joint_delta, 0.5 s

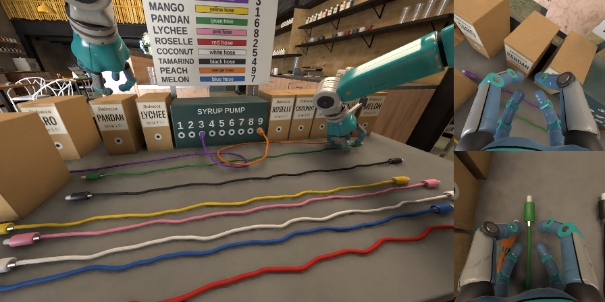R joints 65 64 -89 68 -119 81 80, 495 -600 21, -7 -63 -77, -64 62 -45, 32, tips 0 -23 123, 23 0 123, 0 22 123, -22 0 123. L joints 105 29 -97 83 -122 72 68, 629 75 220, 73 17 -66, 67 -38 64, 25, tips 0 19 123, 19 0 123, 0 -19 123, -20 0 124. Torso joints 450. Base. Head -20 27. Camera 162 -31 252, 83 -31 -46, -35 -94 0

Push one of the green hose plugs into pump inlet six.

R491505502461503473464501t500500500i500500500m500501500r499500500 L500499500499500500500499t500500500i500500500m500500500r500500500 B500500500
